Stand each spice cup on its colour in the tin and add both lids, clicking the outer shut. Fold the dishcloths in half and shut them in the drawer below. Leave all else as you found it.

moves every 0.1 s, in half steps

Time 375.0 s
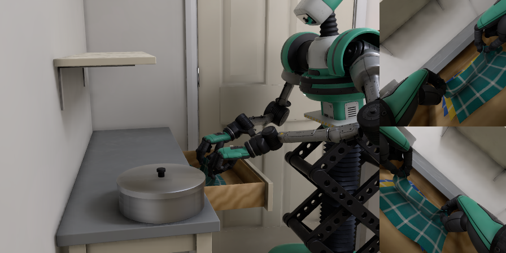C512 R513612611461591484416458465000t519558617i522567627m504562626r490542560l478541554e598582700 L520609566458591503591542495000t522440615i522429628m504440626r490460566l479461560e625555509

R508506502 L514506503
R506502502500500498500 L510504502500500498500
hold
hold
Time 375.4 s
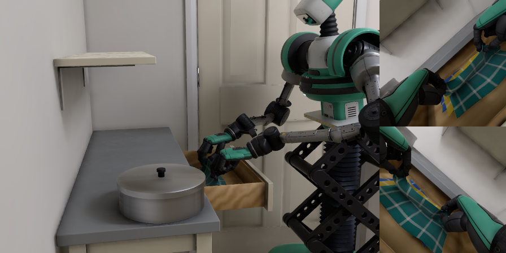C512 R514613611463591484416459465000t519558617i522567627m504562626r490542560l478541554e598582701 L522610566459591503591541495000t522440615i522429628m504440626r490460566l479461560e626555509

R500500500
hold
Ri499503499m500504499 L500498502
hold
Ri499503499
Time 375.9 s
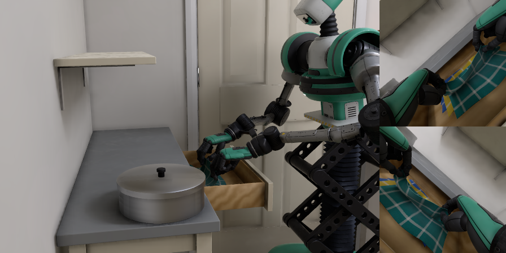C512 R514613611463591484416459465000t519561614i521572627m504565625r490542560l478541554e598582701 L522610567459591503591541495000t522440615i522429628m504440626r490460566l479461560e626555509

Ri499503500m500504500
Ri500503499m500504500
Rt501503498i500503499m500505500
Ri500503499m500505500
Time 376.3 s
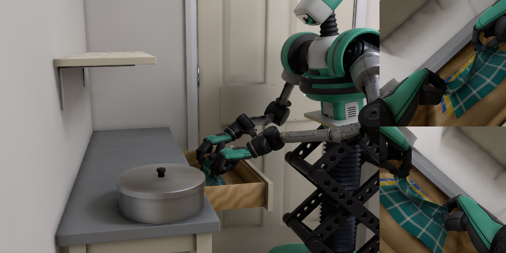C512 R514613611463591484416459465000t520565612i521576626m504570625r490542560l478541554e598582701 L522610567459591503591541495000t522440615i522429628m504440626r490460566l479461560e626555509

Rt500501498i500505499m500505500
Ri500506500m500505500
Rm500506500
Rm500506500
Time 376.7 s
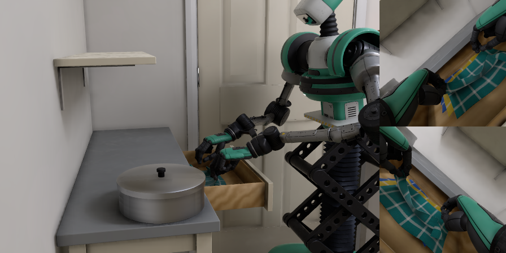C512 R514613611463591484416459465000t520566611i521582625m504577625r490542560l478541554e598582701 L522610567459591503591541495000t522440615i522429628m504440626r490460566l479461560e626555509

Rm500506500
Rt500501500m500505500
hold
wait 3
Li498496500m500496500
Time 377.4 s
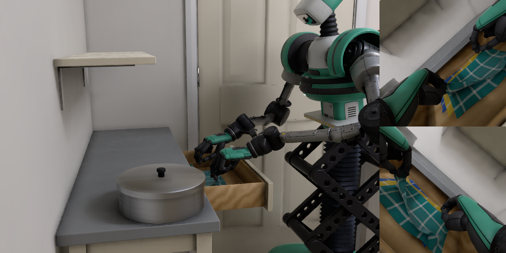C512 R514613611463591484416459465001t520566611i521582626m504583625r490542560l478541554e598582701 L522610567459591503591541495000t522440615i522429628m504440626r490460566l479461560e626555509

hold
Li498497500
Li500497499m500496499
Li500497499
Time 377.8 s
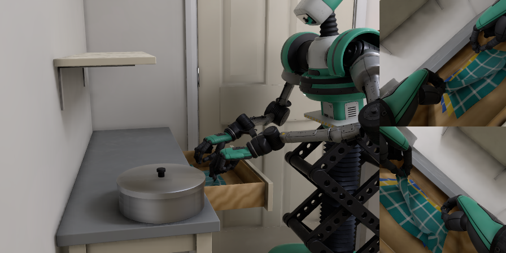C512 R514613611463591484416459465001t520566611i521582626m504583625r490542560l478541554e598582701 L522610567459591503591541495000t522437613i520424628m504436625r490460566l479461560e626555509

Lt500499498i500497499m500496499
Li500497499m500495500
Lt500499499i500497499m500495501
Li500497499m500494501
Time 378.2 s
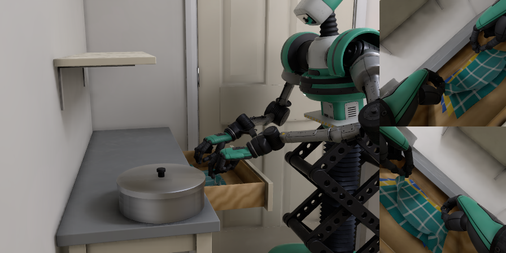C512 R514613611463591484416459465001t520566611i521582626m504583625r490542560l478541554e598582701 L522610567459591503591541495000t523435611i521420627m504430625r490460566l479461560e626555509

Li500496499m500494500
Li500495499m500495500
Li500495499m500495500
Lt498511507i500493500m500494500
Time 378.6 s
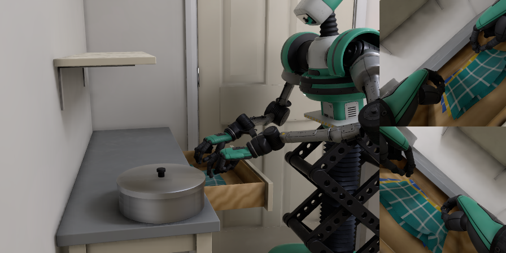C512 R514613611463591484416459465001t520566611i521582626m504583625r490542560l478541554e598582701 L522610567459591503591541495000t523434611i521415625m504423625r490460566l479461560e626555509

Lt497516509i500498500m500492501
Lt497516509i501492499m500492501
Lt498514507i501492499m500492501
Lm500492500
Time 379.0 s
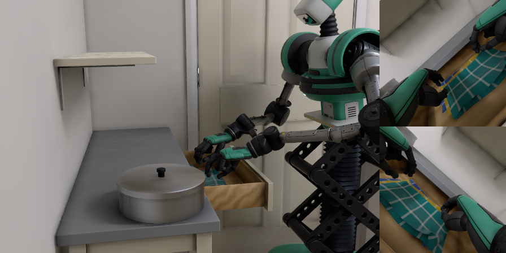C512 R514613611463591484416459465001t520566611i521582626m504583625r490542560l478541554e598582701 L522610567459591503591541495027t519452621i521406625m504414626r490460566l479461560e626555509

Li500492498m500492500
Li500492498m500492500
Lt500501500i500492498m500492500
Li500494499m500492500
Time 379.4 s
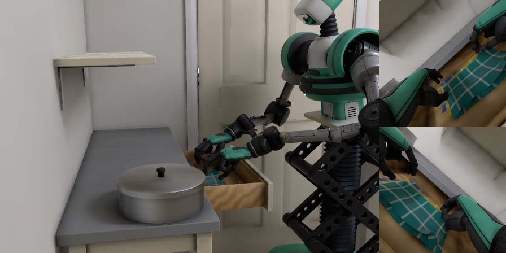C512 R514613611463591484416459465001t520566611i521582626m504583625r490542560l478541554e598582701 L522610567459591503591541495042t519457624i522396623m504403626r490460566l479461560e626555509

Li500496499m500492499
Li500496499m500492499
Lt500499500i501496499m500492499
Lt500499499m500492498
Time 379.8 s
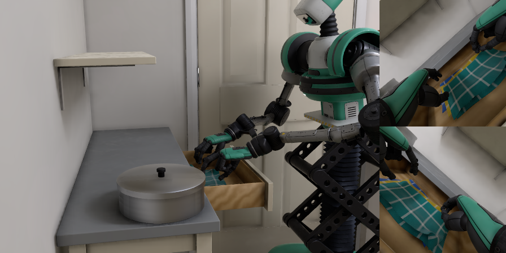C512 R514613611463591484416459465001t520566611i521582626m504583625r490542560l478541554e598582701 L522610567459591503591541495050t519457623i522391621m504393625r490460566l479461560e626555509

R500498500t497481509i503491500m502490500r500499503l500499503 Li500497499m500492498
R500490502t495455514i503496500m502496500 L496494502498506498500m500492498
R500480506t496449512i502504500m502504500 L492486504498514496500i500498499m500494498
R498468512t497455505i500513500m501513500r500500502l501500502e489490514 L490478508500522494500t500499500m500495499
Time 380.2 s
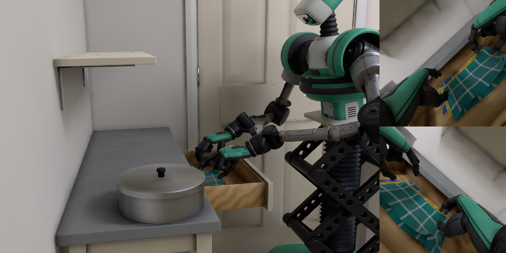C512 R514611612463591484416459465035t516529624i524579626m506579625r490541563l478540557e598582701 L521609567461592504591539490055t519456622i522388620m504383623r490460566l479461560e625553508

R497460514t499469501i500517500m500516500r500500502e485488519 L491474514500528492500m500496499
R495454514t499476500i500517500m500517500r500500502 L489474520498532492500
R495454516t500482498i500516498m500517500r500500502l500500501 L491480524498532492500m500497500
R493450518t500489498l500499501 L495486528498530494500
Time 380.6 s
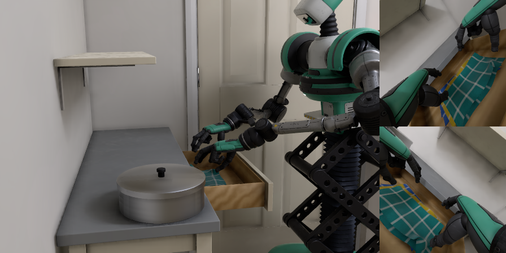C512 R513602615463591484416459465092t515493624i524601625m506601625r490541565l479540559e595579705 L520604572467594510589534470057t519455622i522387620m504379622r490460566l479461560e620546505

R491448518500500502500r500499501 L497492534498528494500m500498500
R485446519 L502498546500526494500e464482503
R479444521500500504500t500499500 L506504554500524496500e462490510
R475446521 L511508564498522496500
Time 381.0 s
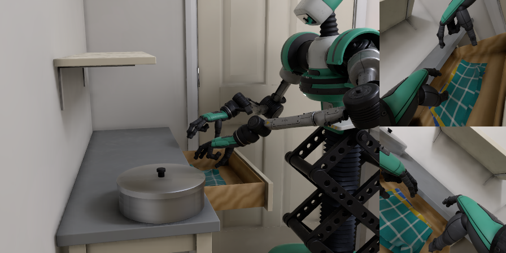C512 R510591619461591484417458465096t515488623i524606624m506606625r490540566l479539560e591577708 L520604581473595515583531453058t519455622i522387620m504377622r490460566l479461560e613543506

R475452521498500502500 L513508570498520496500
R475462517498500502500 L515508571498520496500
R475472513 L515510565498522496500
R475478513500500504500 L512510556498520496500
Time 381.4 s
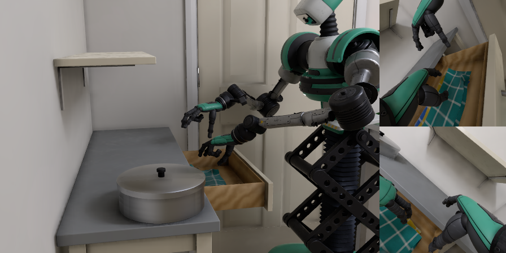C512 R505583623460590483417456465096t515488623i524606624m506606625r490540566l479539560e587574710 L523606595478596517575527440058t519455622i522387620m504377622r490460566l479461560e605544510

R474480511 L508510546498516496500
R474482511498500502500 L508510538498510498500
R472484511498500502500 L507510534500506500500
R472486509 L507512530
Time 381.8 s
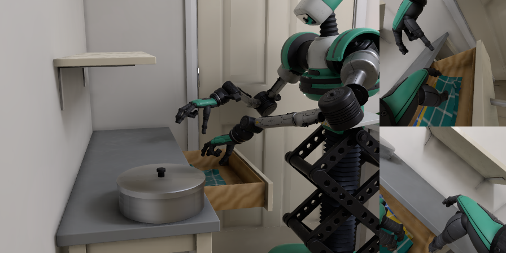C512 R499579625458589482418455465096t515488623i524606624m506606625r490540566l479539560e585572710 L525608604481597517570525433058t519455622i522387620m504377622r490460566l479461560e600546514

R472486507498498502500 L505512528500502500500
R470488507498498502500 L505514526500502500500
R468490507500500504500 L505514522
R468492505500500504500 L505516518500502500500
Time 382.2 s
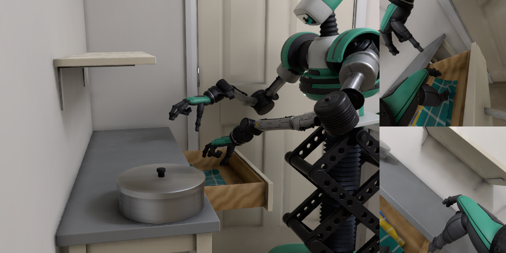C512 R492577626457588481419453465096t515488623i524606624m506606625r490540566l479539560e582570710 L526611609481597517569525433058t519455622i522387620m504377622r490460566l479461560e599550517

R470492503 L502514512
R476496503498500502500 L502512508500502500500
R482498501 L502510504
hold
